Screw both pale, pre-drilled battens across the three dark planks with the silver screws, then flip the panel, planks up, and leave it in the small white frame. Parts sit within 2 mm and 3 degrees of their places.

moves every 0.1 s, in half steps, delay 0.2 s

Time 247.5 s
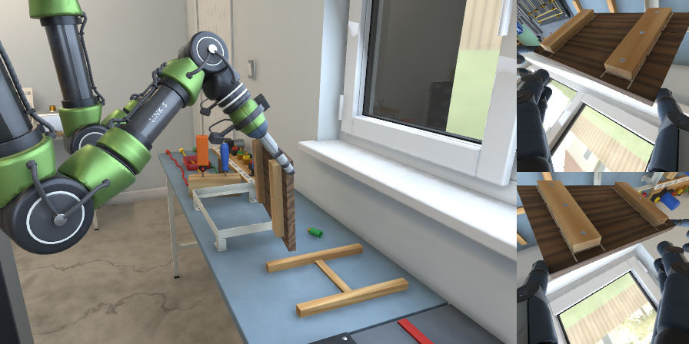C519 R501551446542563565450456574126t500421644i512575647m488574647e426552362 L492550497562562451522546586126t500578644i512426646m488426646e400554459

R438498653510506487500 L469502619498520486500
R442494651509502493500 L471500617495520491500
R451492646508500497500 L472500609t500465509
R456492635508496501500 L474500597494514499500
R465500614508494503500 L477508576495512503500
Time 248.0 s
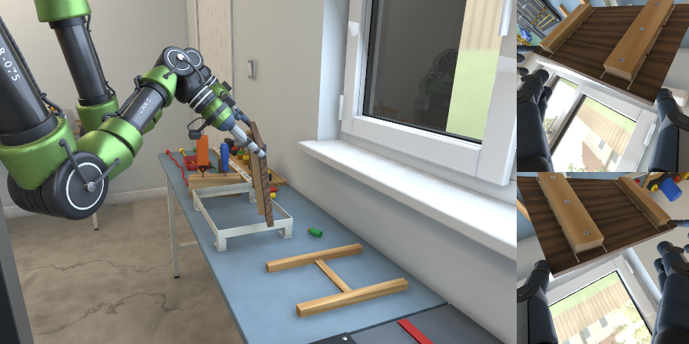C519 R489552476554558561454460579126t500423644i512575647m488574647e426547380 L485551528562557446535542584126t500578644i512426646m488426646e407551476

R473510591509492505500 L482518552495510505500
R483522564509492507500 L490530525495508505500
R490528545509492507500 L497536506495508505500
R494518529 L501528490
L503514482494508501500
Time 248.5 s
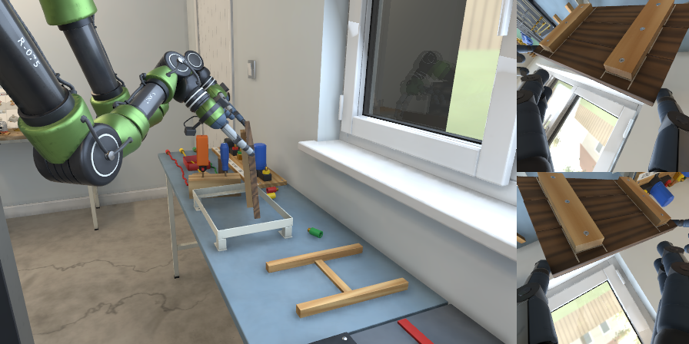C519 R485557492552560560457457580126t500423644i512575647m488574647e427542392 L481556544559560445534543584126t500578644i512426646m488426646e409548486

Lt500465509
hold
hold
Lt500466509
Rt500535508
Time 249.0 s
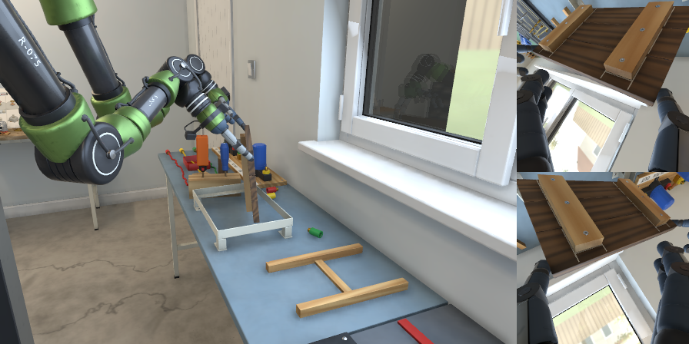C519 R484559492552561560458457580126t500423644i512575647m488574647e427541392 L481558544558561446533543584126t500578644i512426646m488426646e409548486

hold
hold
R496494516 L501506478
R498504516508492501500 L503516478494508501500
R508510515508486503500 L503522476493502503500
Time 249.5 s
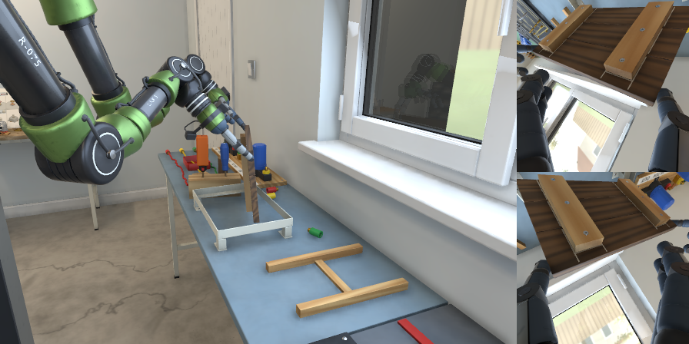C519 R485559492552561560458457580126t500423644i512575647m488574647e427542392 L481558544558561446533543584126t500579644i512426646m488426646e409548486

R524508518507476505500 L504524474491494505500t500467509
R545506523507464505500t500535509 L504526472489482505500
R565502525508454503500t500535509 L506526473490470503500t500470508
R565504527508452501500 L504528470490468503500
R549506523510456499500 L501530468488472500500t500471508
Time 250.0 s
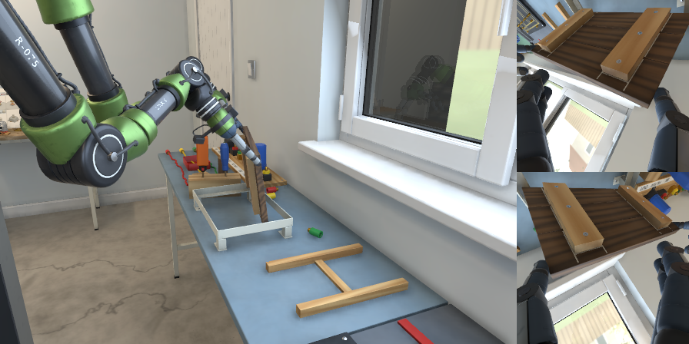C519 R490562492543563565451456575126t500422644i512575647m488574647e429542390 L481560544562562453524543587126t500575645i512426646m488426646e408549483

R506508513510468499500 L481522461490484499500
R454508495 L450516452
R415516484 L425518445
R400526480 L415528441t500466509
R402538482 L417540444t500465509
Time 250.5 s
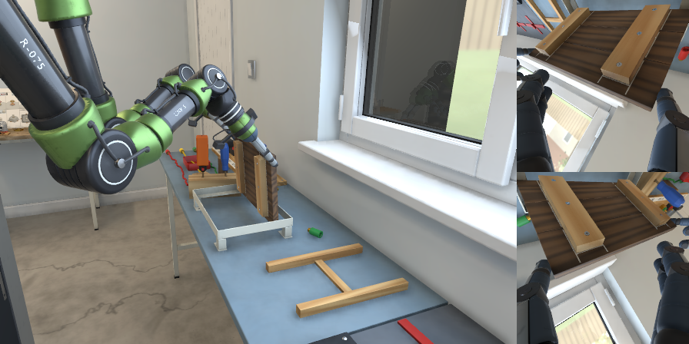C519 R492564490529563572436457563126t500425645i512575647m488574647e431544384 L473566539570563466505543590126t500579644i512426646m488426646e401553468

R407548485 L425552447
R419560490 L436566450t500465509
R430572494 L448578454t500465508
R445580500509490505500 L461586460
R457586504t500532508 L473592464t500464508
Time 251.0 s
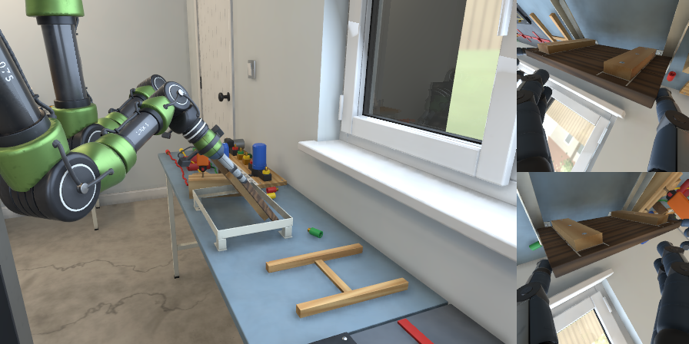C519 R474576483530563572436457564126t500425645i512575647m488574647e422550373 L455577532570563466505543590126t500578644i512426646m488426646e395554454

R466580509 L482588467
R474568512 L490578470
R478554513 L494564473
R480548515 L494558473
R480542515 L494552473
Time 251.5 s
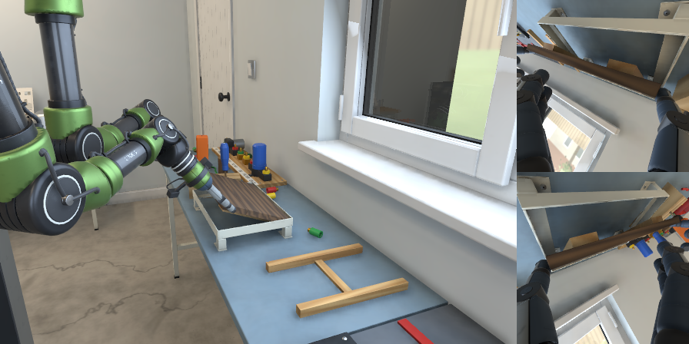C519 R469593481529563572436456563126t500423645i512575647m488574647e420551368 L450593530570562465505544590126t500577644i512426646m488426646e394554449

R482538516t500534508 L496548473t500466508
R486526516 L499536476
L503522476
R491498519
Lt500467508
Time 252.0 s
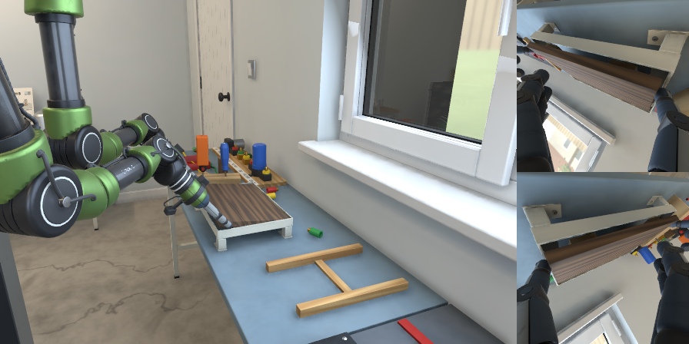C519 R466603480528563572436456563126t500424645i512575647m488574647e420552367 L448603529570562465505544590126t500577645i512426646m488426646e394553448

hold
Rt500534508
R493492517 L505502480
R494492513 L502502488
R496492512 L499502492t500468508
R497492508 L499502494
R497490508 L501502494
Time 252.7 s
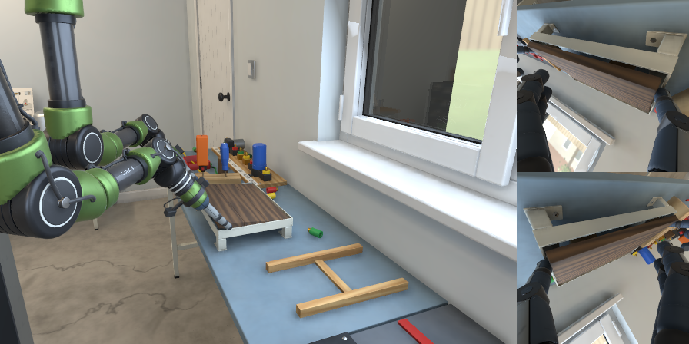C519 R466604479528563573436456563126t500426646i512575647m488574647e419552366 L447603530570562465506544589126t500575645i512426646m488426646e395554449

R497490508t500529506 L501502492t500472507
R497490508 L501502490
R497492508t500525505 L499502490t500476506
R497492508t500523505
R497492506t500521505 L499502490t500480505
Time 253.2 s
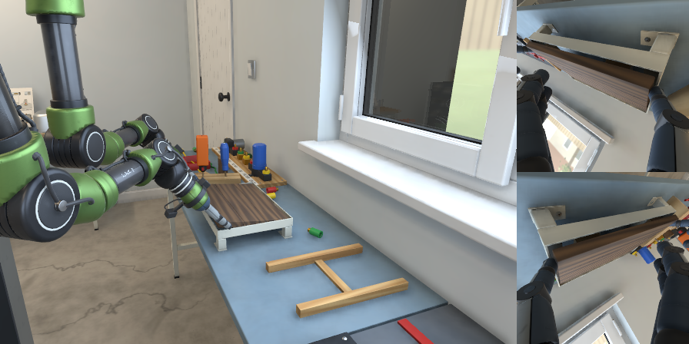C519 R467603478527562573436455562126t500432648i512575647m488574647e419552365 L447604532570562464506545589126t500569648i512426646m488426646e395554451

R497490506t500519505 Lt500482504
R497490506t500517504 L501500492t500484504
R497492504t500515504 L499500492t500485504
R498492502t500513503 L499500496t500487503
R501486496t500512503 L496492501t500489503
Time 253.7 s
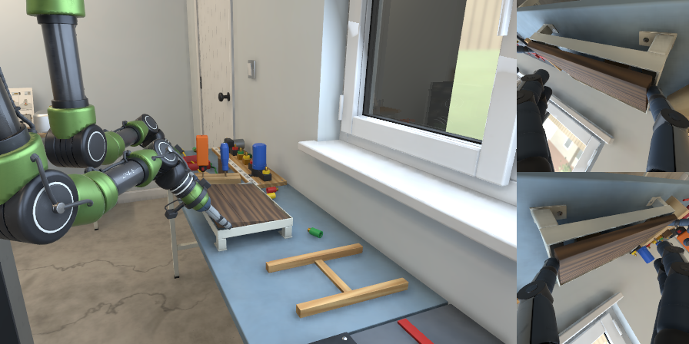C519 R467603477526562574436454561125t500433649i512575647m488574647e419552364 L446604532570562463507545589124t500567648i512426646m488426646e395554452

R504474488t500510502 L495480509t500491502
R506454485t500507502 L492460511t500494502
R505440482t500490497 L492438511t500509497
R496424485t500484495 L487422504t500514495
R484416486t500485495 L480414499t500513495
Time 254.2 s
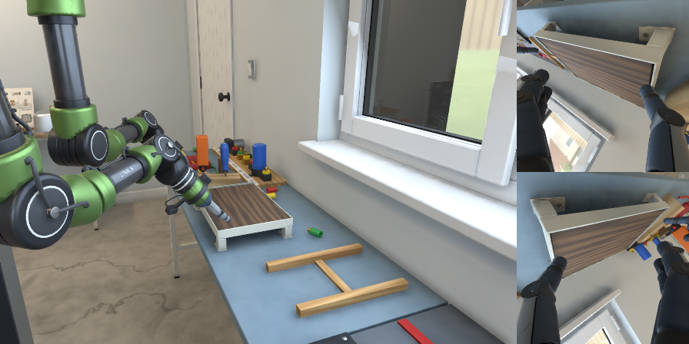C519 R468596475525561576435453559118t500440650i512575647m488574647e419553360 L445598535569561461508547588118t500561650i512426646m488426646e395554455

R472418484 L469416492t500508497
R460422480 L458422486t500504499
R458436482 L458436482
R464450485 L464450485
R477470491 L477470489
